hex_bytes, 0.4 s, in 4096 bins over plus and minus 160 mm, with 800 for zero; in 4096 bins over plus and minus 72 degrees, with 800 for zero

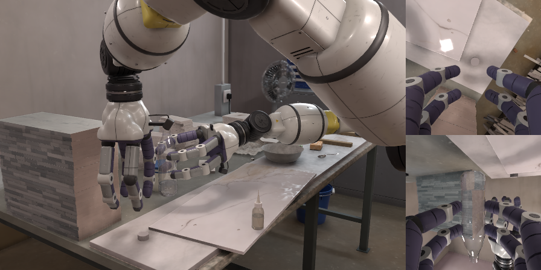R -102 370 1197, -82 19 -54, 55 0 -83, 45, tips 30 -35 233, 29 35 234, -29 36 234, -29 -36 234. L -181 386 976, 1 100 0, -14 0 -99, 56, tips 30 41 234, 29 -41 234, -29 -40 234, -29 40 234. Camera 501, 0 23 97, 100 1 0

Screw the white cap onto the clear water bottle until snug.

800801801800800800DA18008008008008008008008008008008008007F28A693080880063FB87800800800800800800800800800800800800
